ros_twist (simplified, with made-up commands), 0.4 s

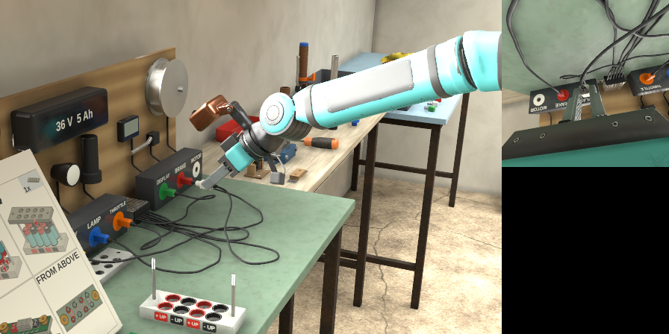R 721 -139 77, 71 -3 -71, 4 100 0, 16. Camera 242 1153 587, 28 -90 -33, -95 -30 3

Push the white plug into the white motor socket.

twist: {linear: {x: 0.025, y: -0.240, z: -0.011}, angular: {x: 0.02, y: 0.01, z: -0.06}}
gripper: {position: 0.000}
